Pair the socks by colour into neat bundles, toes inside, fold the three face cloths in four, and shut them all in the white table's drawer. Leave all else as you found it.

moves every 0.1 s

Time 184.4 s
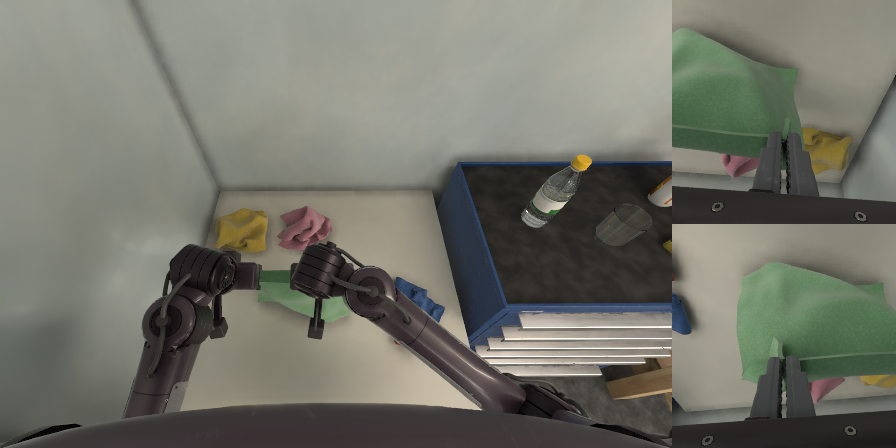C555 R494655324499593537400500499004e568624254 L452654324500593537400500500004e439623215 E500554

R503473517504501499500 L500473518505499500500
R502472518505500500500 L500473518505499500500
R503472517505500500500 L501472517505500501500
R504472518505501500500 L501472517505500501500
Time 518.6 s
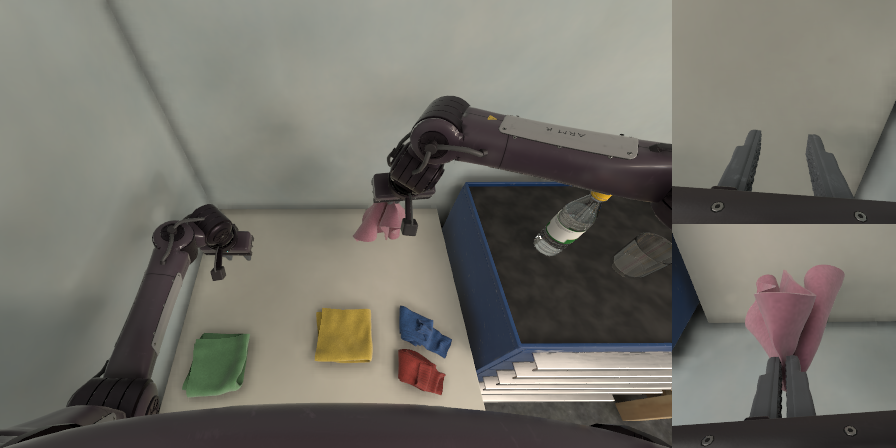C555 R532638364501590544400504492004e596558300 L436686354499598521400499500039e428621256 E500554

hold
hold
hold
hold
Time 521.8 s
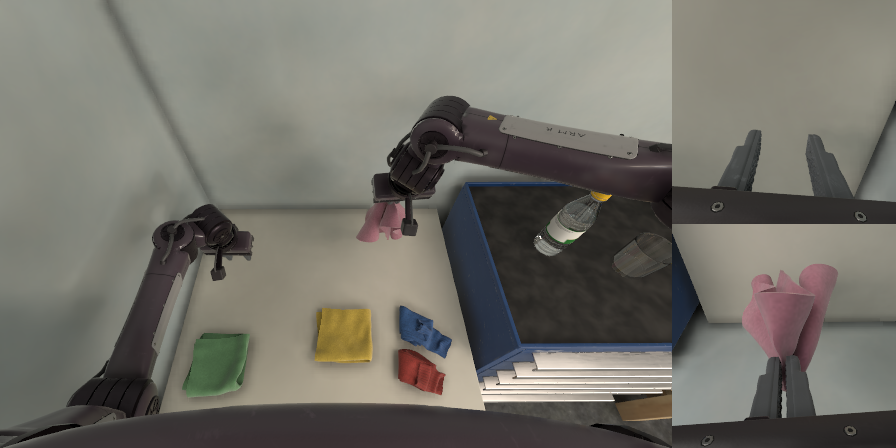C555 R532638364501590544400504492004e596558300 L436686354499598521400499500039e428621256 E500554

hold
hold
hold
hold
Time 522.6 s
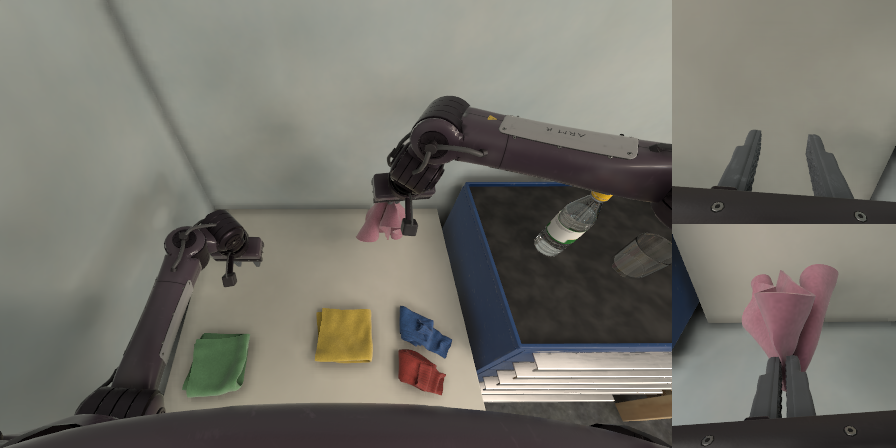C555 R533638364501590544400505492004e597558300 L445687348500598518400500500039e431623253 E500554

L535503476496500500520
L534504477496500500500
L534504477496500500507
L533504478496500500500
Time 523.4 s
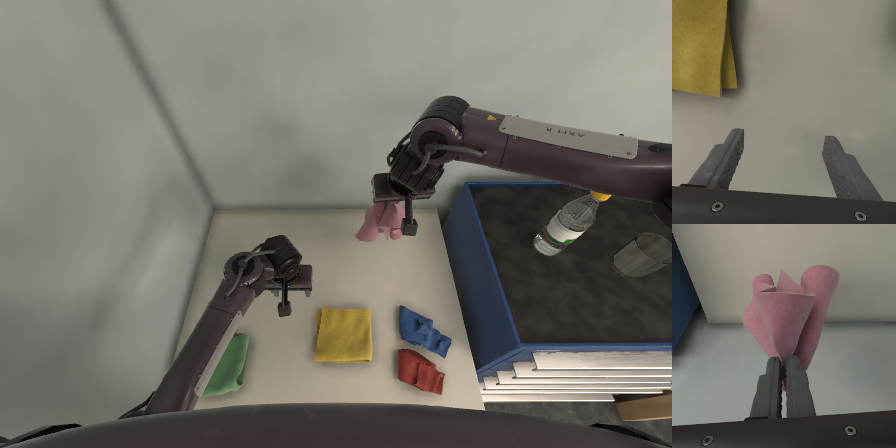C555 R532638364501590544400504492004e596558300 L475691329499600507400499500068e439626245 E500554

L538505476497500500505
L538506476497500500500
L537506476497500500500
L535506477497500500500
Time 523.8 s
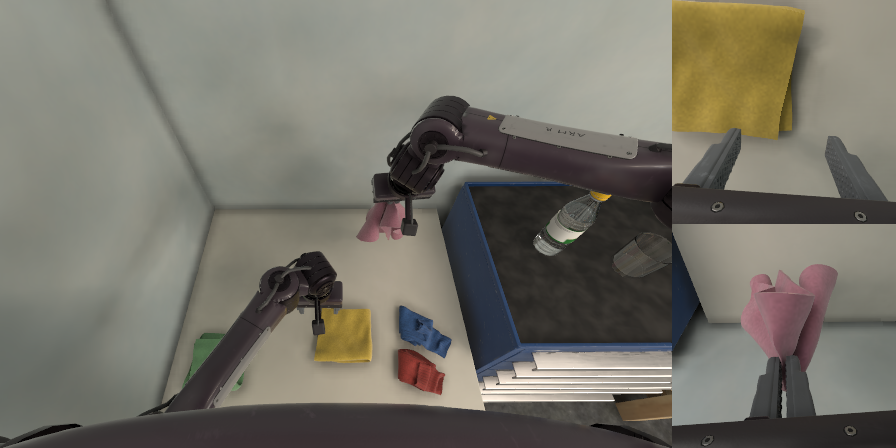C555 R532638364500590544400504492004e596558300 L492694319499600502400499500073e443626244 E500554

L533506479496500499505
L528507481496500499500
L523508484497500500500
L516509487497500500500
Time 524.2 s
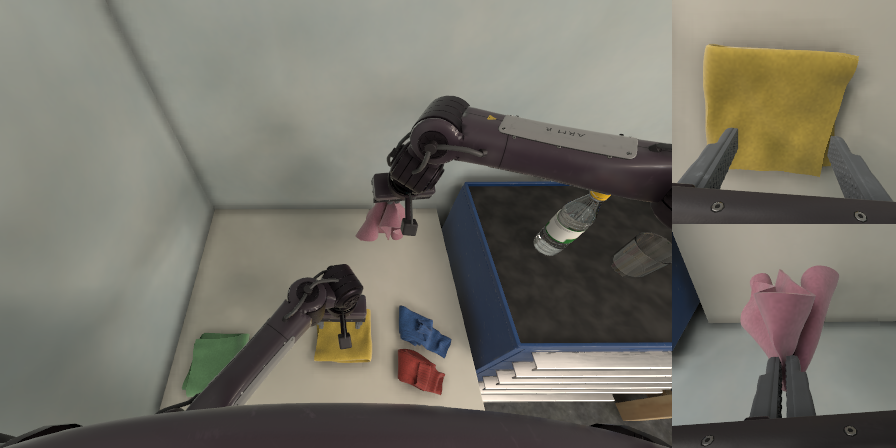C555 R532638364500590544400504492004e596558300 L504698312499600497400499500078e448626245 E500554

L510509491
L505511494498500499500
L502514495e502498509
L500517496499500500500
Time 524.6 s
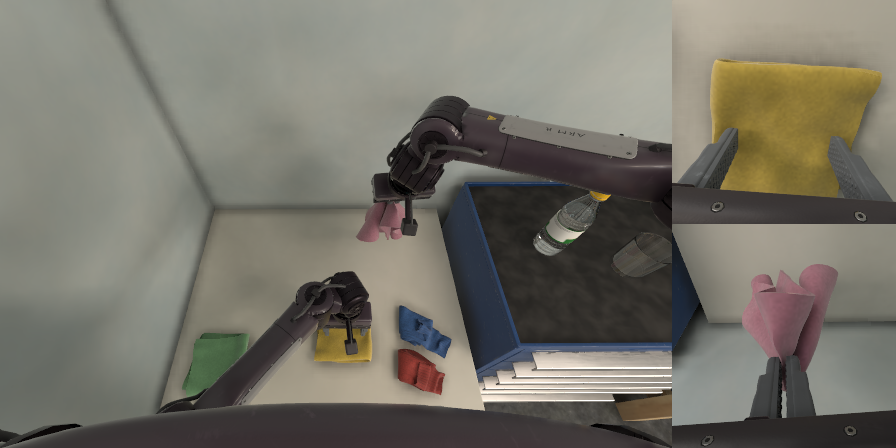C555 R532638364500590545400504492004e596558300 L506704309499600494400499500078e450625247 E500554

L499518497
L500510499
hold
L499500498
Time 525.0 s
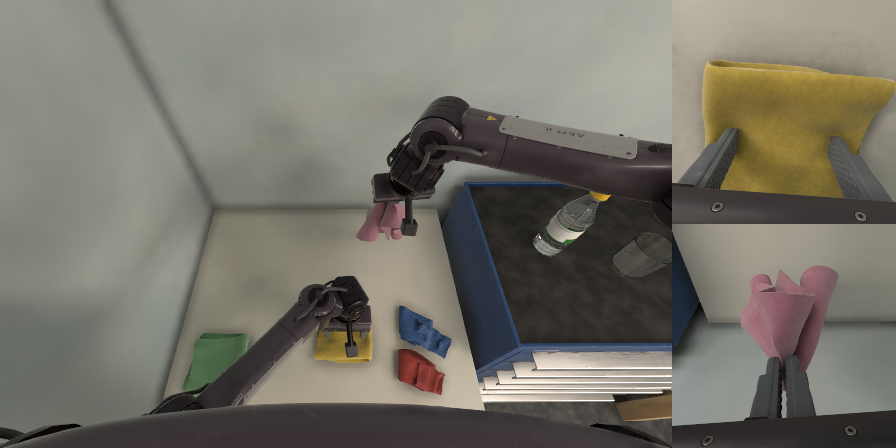C555 R532638364500590545400504492004e596558300 L506708309499600494400499500078e450625250 E500554

hold
L499501499
hold
L499502499
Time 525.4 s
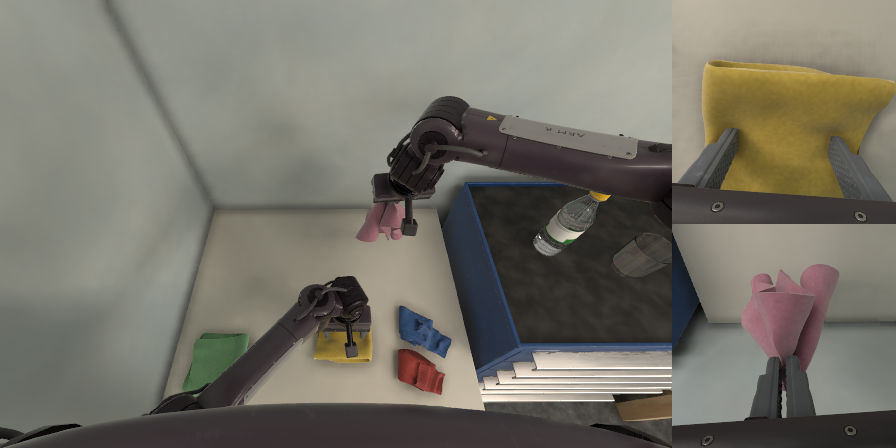C555 R532638364500590544400504492004e596558300 L506708309499600494400499500078e450625249 E500554

hold
L499500498500500500503
L499500498500500500503
L499501499500500500503
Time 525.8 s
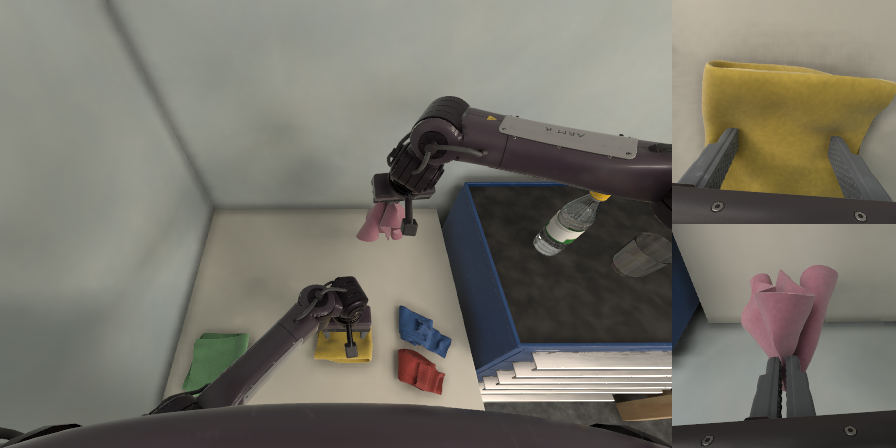C555 R532638364500590544400504492004e596558300 L506708309500600494400500500081e450625249 E500554

L499501495
L499500487499500500497
L498500481
L498500479499500500500
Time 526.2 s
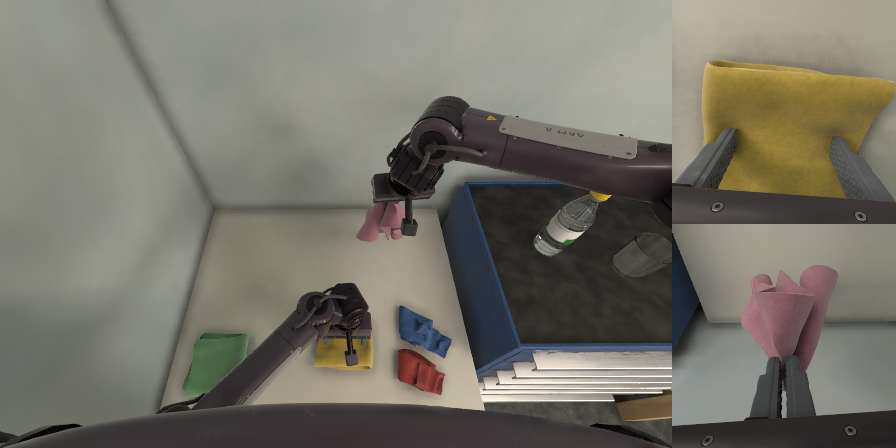C555 R532638364500590544400504492004e596558300 L506708304500600493400500500081e448626246 E500554

L498500479499500500509
L499500480
L499501480498500501500
L498500480
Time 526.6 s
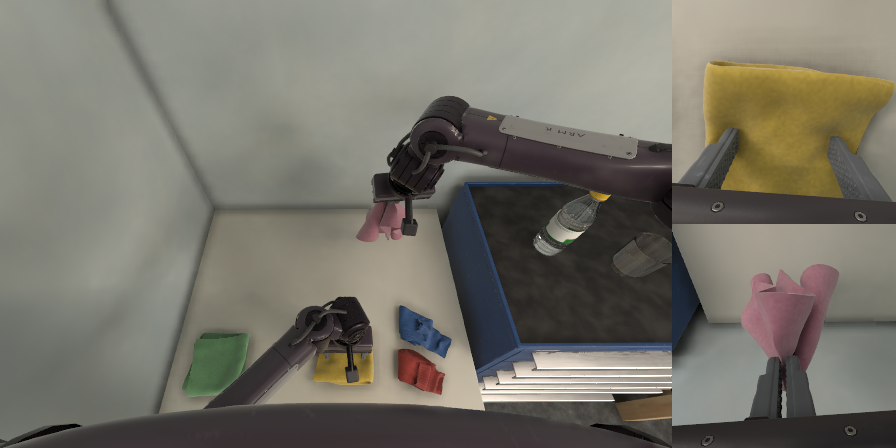C555 R532638364500590545400504492004e596558300 L506708296499600491400499500078e446626241 E500554

L498500479499500500500
L498500479499500500500
L499500479
L499500480499500500500
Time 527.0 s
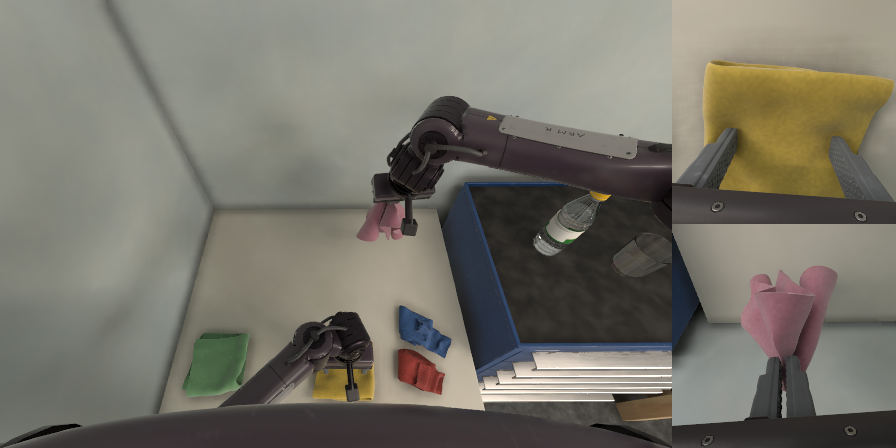C555 R532638364500590545400504492004e596558300 L506708288499600490400499500080e444627236 E500554

L499499480499500500500
L499500480
L499500480499500500500
L499499480498500500500
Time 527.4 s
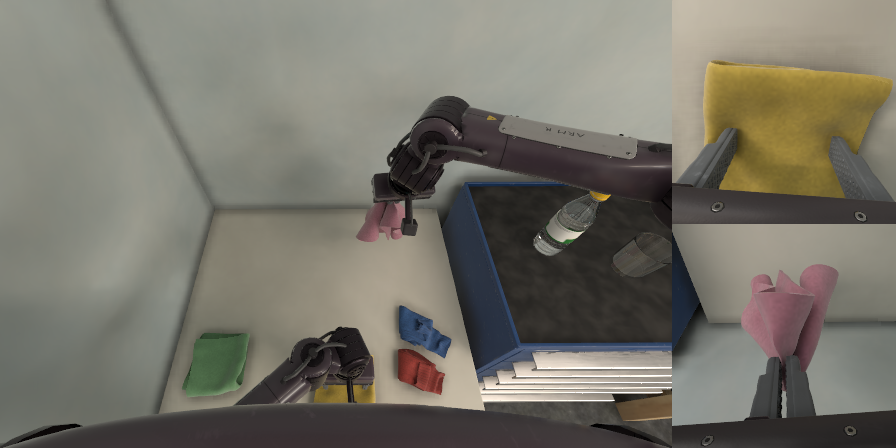C555 R532638364500590544400504492004e596558300 L506707279500599488400500500080e441626231 E500554

L499499480
L499500481
L499500481499500500500
L499499480
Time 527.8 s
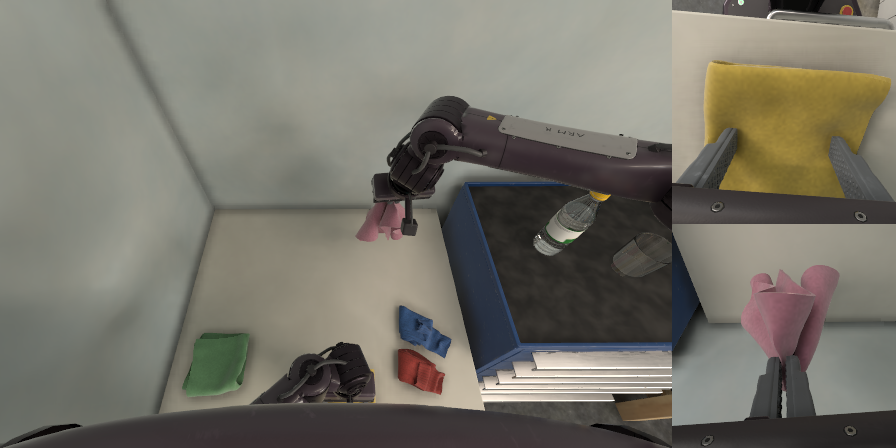C555 R532638364500590544400504492004e596558300 L506707271500599487400500500080e438626227 E500554

L499499484
L499500492
hold
hold
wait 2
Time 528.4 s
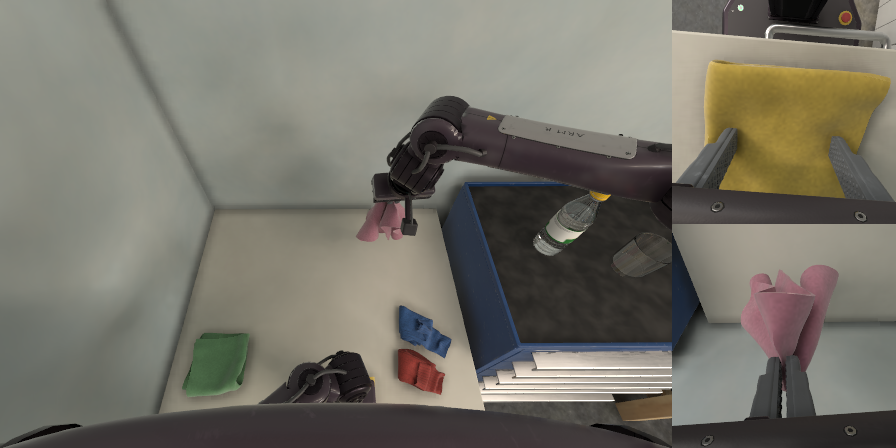C555 R532638364500590544400504492004e596558300 L506707268499599487400499500080e437626225 E500554

hold
hold
hold
hold
hold
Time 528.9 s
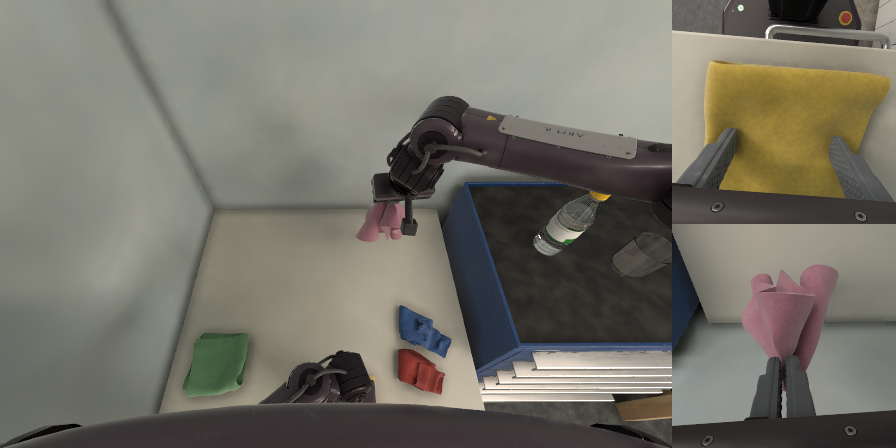C555 R532638364500590544400504492004e596558300 L506707268499599487400499500080e437626225 E500554

L500484501499501500500
L500470504499502499496
L499474509501504499500
L497484515502506499495
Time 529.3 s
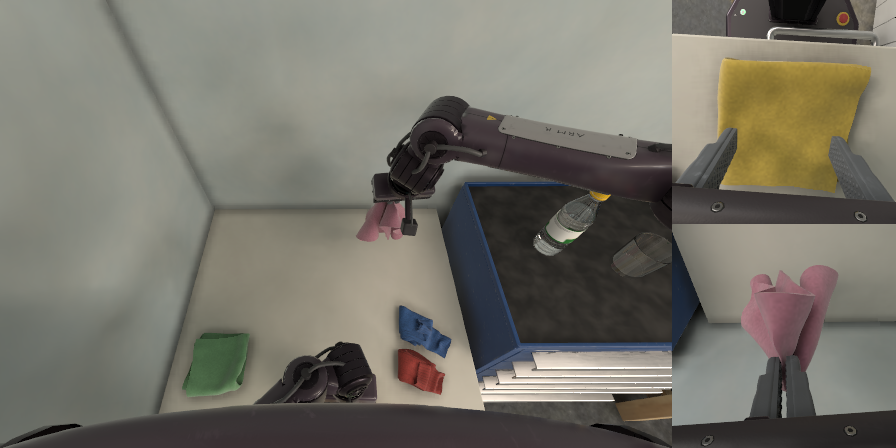C555 R532638364500590545400504492004e596558300 L506698270500599487400501503080e438625222 E500554

L496489524503507499500
L495490532503508499497
L493491538503508499500
L492492542503508498497
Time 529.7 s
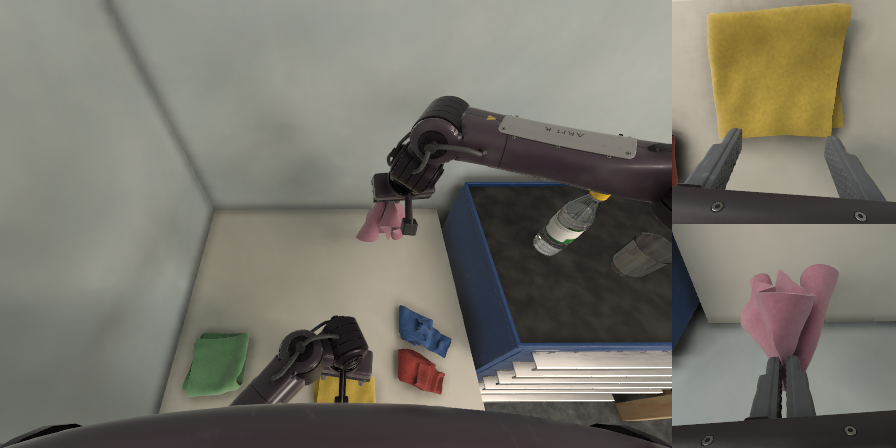C555 R532638364500590544400504492004e596558300 L504694284500600491401502515072e442626226 E500554

L491494545503508498500
L491494547503507499500
L491494548503507499500
L490495548503508498495
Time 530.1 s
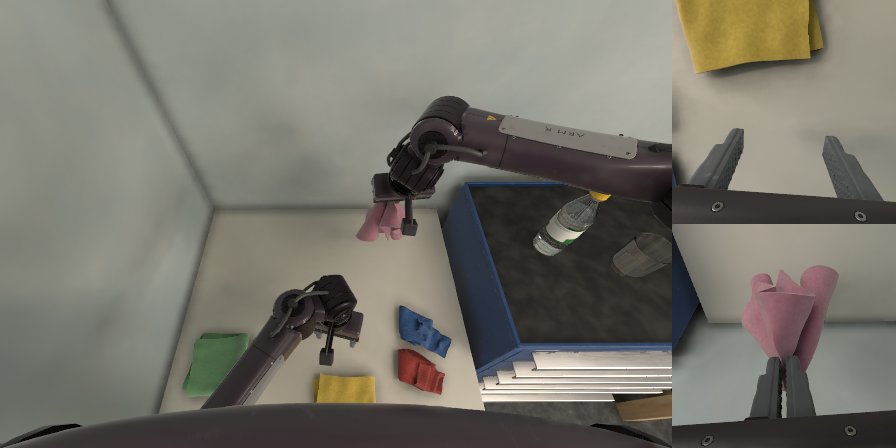C555 R532638364500590544400504492004e596558300 L500691305502600495404503526069e448626237 E500554

L490496546504508498500
L491496542504507499497
L491496536503507499500
L492496531503508498500
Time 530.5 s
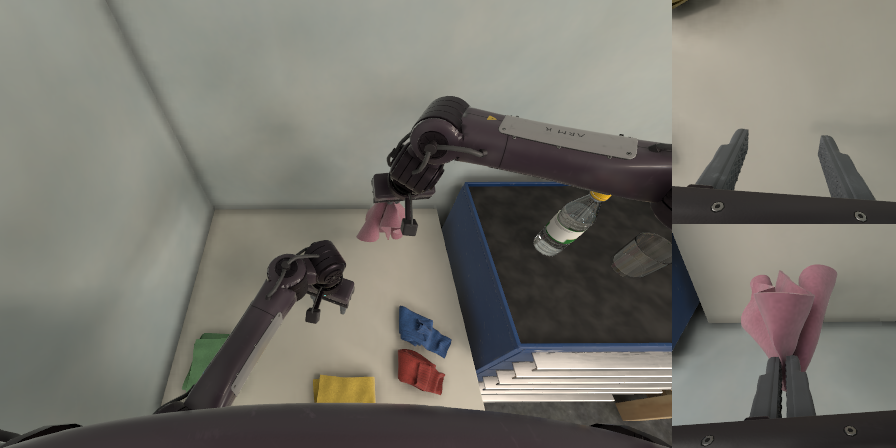C555 R532638364500590544400504492004e596558300 L496690324504600499407504538061e450625249 E500554

L493497525505509496500
L494497521507510494496e490497514
L494497519508511492500
L495496519509511491497
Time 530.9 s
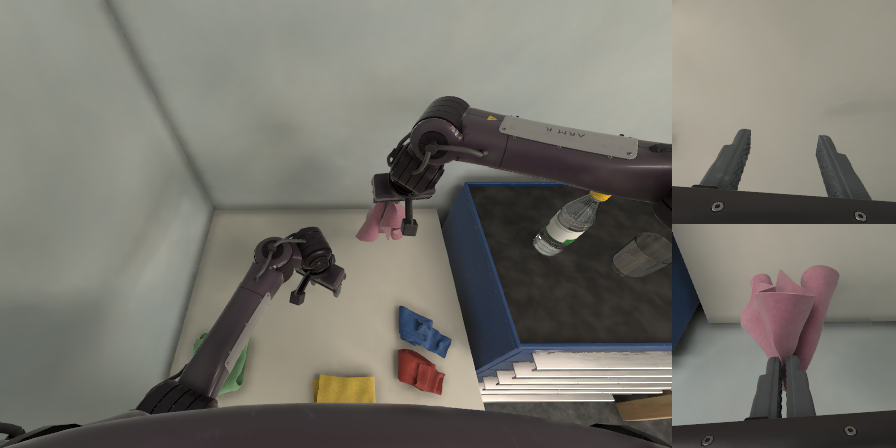C555 R532638364500590545400504492004e596558300 L494689335513599507415507552057e447624254 E500554

L495497517509511491500
L496497517508511491500
L496497517508511491500
L497496516509511490496
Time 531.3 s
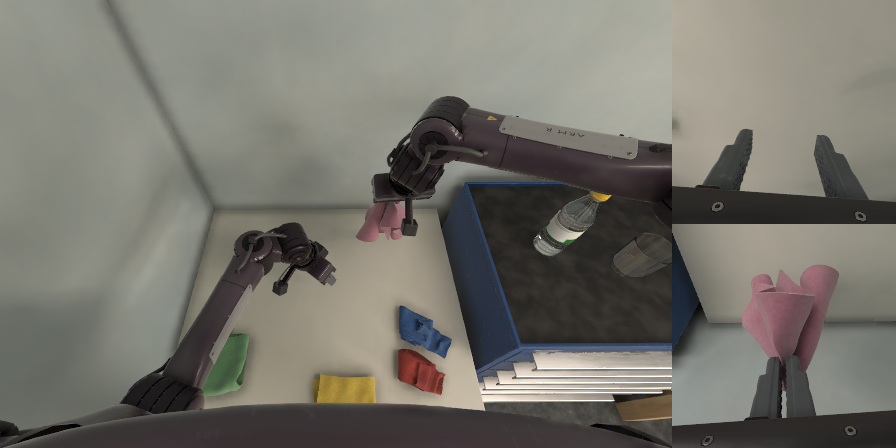C555 R532638364500590545400504492004e596558300 L492688343528595516426510567054e442623257 E500554

L496497515509511490500
L496496514508511491497
L496496512508511491500
L497496511509512491500
